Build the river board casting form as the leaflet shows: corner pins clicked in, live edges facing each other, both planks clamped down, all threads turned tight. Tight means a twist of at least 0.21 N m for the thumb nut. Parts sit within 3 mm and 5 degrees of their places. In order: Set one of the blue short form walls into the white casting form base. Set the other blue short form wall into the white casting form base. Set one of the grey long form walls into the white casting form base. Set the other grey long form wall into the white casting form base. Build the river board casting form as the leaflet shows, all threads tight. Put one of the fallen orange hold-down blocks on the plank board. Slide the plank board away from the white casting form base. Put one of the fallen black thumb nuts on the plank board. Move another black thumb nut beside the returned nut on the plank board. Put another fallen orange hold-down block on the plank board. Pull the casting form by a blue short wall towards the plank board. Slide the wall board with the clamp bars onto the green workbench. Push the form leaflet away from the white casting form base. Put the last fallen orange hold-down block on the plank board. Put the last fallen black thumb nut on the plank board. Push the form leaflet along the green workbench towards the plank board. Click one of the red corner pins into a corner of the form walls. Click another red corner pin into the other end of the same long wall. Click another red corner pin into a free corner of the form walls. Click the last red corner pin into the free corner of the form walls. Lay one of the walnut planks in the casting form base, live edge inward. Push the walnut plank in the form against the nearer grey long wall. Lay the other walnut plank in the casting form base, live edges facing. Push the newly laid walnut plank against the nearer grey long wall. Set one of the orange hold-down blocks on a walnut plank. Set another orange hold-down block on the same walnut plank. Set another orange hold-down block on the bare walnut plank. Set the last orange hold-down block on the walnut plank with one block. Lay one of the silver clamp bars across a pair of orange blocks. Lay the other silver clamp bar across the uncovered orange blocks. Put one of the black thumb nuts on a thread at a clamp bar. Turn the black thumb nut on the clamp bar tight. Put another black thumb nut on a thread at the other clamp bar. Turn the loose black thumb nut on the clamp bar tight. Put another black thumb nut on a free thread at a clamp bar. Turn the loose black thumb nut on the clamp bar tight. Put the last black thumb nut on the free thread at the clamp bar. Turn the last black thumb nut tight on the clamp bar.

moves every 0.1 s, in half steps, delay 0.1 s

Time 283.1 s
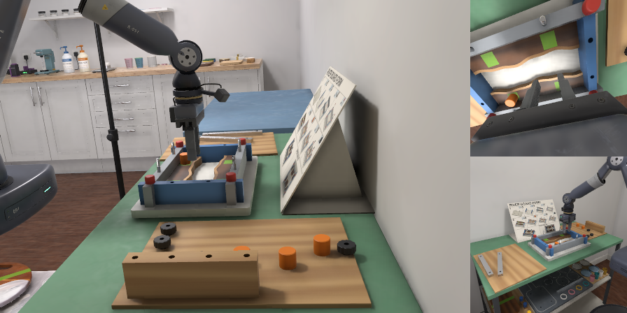C517 R474574490499600500489500401037e410460479

R527502397
R526502398
R527502397
R527502397
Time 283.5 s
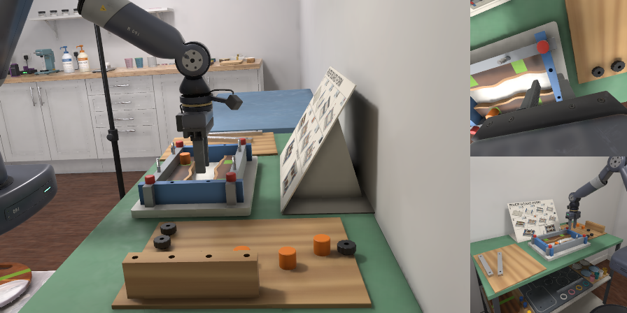C517 R480574467499600500489500401037e414462468

R527502397
R527500397
R527502397
R528502399
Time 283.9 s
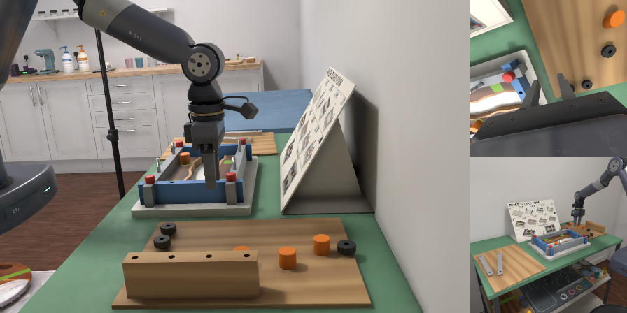C517 R486575445499600500489500401037e418466457

R529502398
R526502398
R527502397
R525508405
